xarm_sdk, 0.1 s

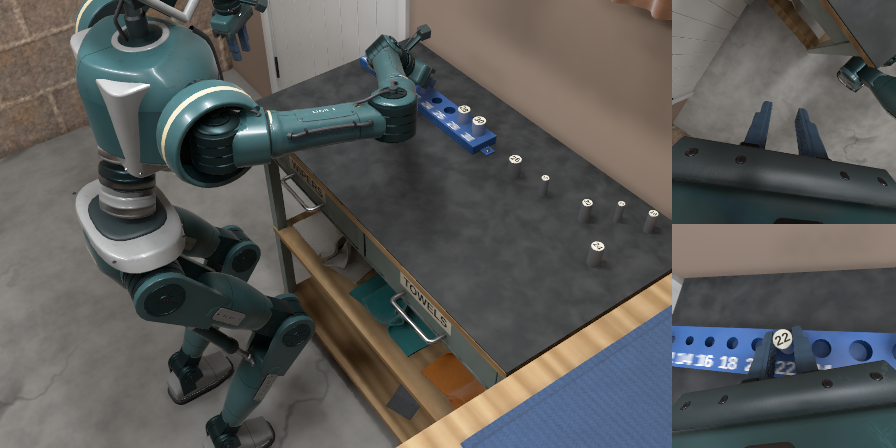R 645 -26 855, 69 18 -70, 25 -97 -1, 21. L 350 335 865, 10 0 -100, -86 -51 -8, 30. Base. Camera -279 -1203 1884, 34 62 -71, 84 -54 -6
right.set_servo_cartesian([645.0, -26.4, 855.2, -179.5, -45.3, 14.1])
right.set_gripper_position(163)
left.set_servo_cartesian([349.8, 335.4, 865.4, -175.3, -2.9, -59.4])
left.set_gripper_position(232)
base.move(0.0, 0.0, 0.0)

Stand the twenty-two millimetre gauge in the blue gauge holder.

right.set_servo_cartesian([645.0, -26.4, 853.4, -179.5, -45.3, 14.1])
right.set_gripper_position(3)
left.set_servo_cartesian([349.6, 335.3, 865.6, -175.3, -2.9, -59.4])
base.move(0.1, 0.0, 0.0)
